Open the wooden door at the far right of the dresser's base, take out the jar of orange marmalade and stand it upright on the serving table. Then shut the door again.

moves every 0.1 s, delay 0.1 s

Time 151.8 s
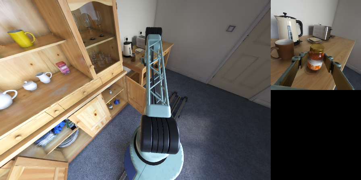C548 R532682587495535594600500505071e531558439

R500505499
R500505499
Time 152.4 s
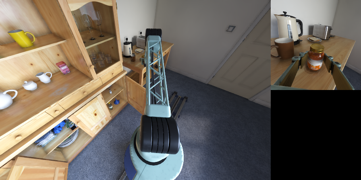C548 R532684587495534594600500505071e531559439

hold
hold
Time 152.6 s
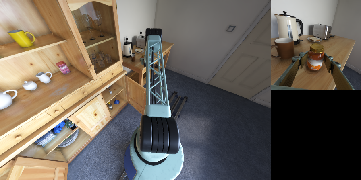C548 R532684587495534594600500505071e531559439

hold
R500500500500500500535
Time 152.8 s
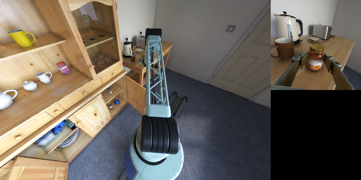C548 R532684587495534594600500505071e531559439

hold
hold
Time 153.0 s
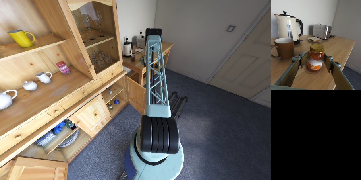C548 R532684587495534594600500505071e531559439

hold
hold
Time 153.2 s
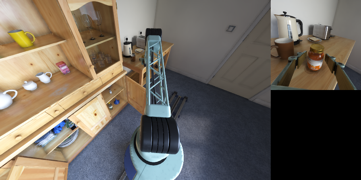C548 R532684587495534594600500505095e531559439

hold
R500499495499500499500
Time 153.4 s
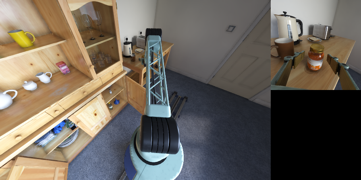C548 R532684587495534594600500505106e531559439

R501495485499499499500
R502489472499498499500
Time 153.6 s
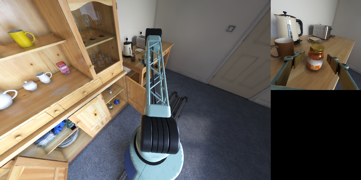C548 R532684586495534594600500505106e531559439

R503485460499497499500
R502486450498495499460
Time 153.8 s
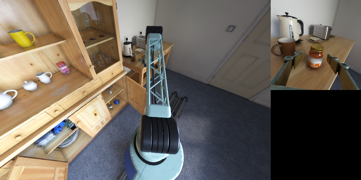C548 R532682581495535594600499506106e532554438

R502490445496493498460
R502499444494489496460
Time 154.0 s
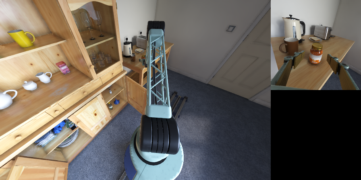C548 R532679571493536593600498509106e534546435

R501507446493485494460
R500514449492482494460
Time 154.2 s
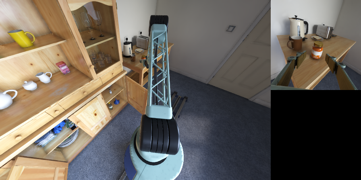C548 R533678560488539591599495515084e537539432

R499518452492481494460
R499519454491481494460
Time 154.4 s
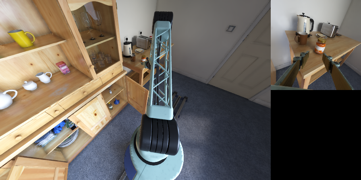C548 R532680549480544588596491526059e542535430

R499519454491481494460
R500519454491481494469
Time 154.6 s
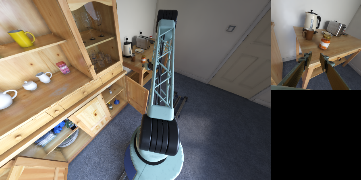C548 R532684540472549583592488538031e547532428

R500520453491481494500
R500520453490481494500
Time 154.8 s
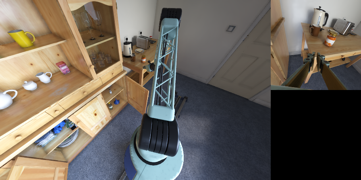C548 R532688530465555576586486549002e552531426

R499519454490481493500
R500519454490481493500
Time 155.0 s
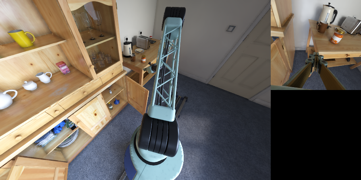C548 R532692521459561568579486560000e556529424

R499519453490481493500
R500520453491481493500
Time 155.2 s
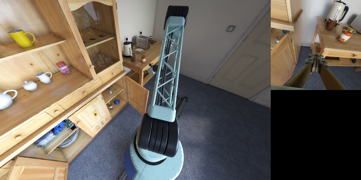C548 R531695512455567559570485570000e559528423

R500520453491481493500
R500520453490481493500
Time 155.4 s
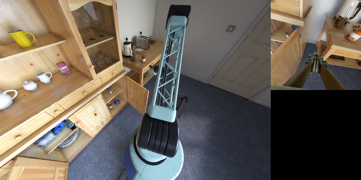C548 R531699502451572550560486579000e561527422

R499519453490481493500
R498521453490482493500
